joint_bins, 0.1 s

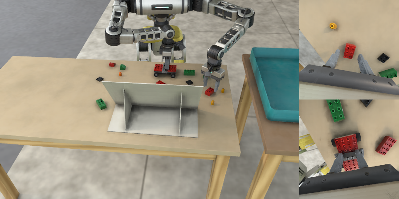R joints 81 11 -96 116 -101 87 25, 282 24 59, 0 0 -100, 99 -16 0, 38. L joints 89 47 -104 92 -91 75 2, 478 241 44, 0 0 -100, -69 -73 1, 56. Torso joints 302. Base. Camera 1615 -70 948, -76 -1 -65, 1 100 -3

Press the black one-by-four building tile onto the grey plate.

132 134 130 120 134 127 86 88 128 128 128 127 128 128 128 129 128 128 128 128
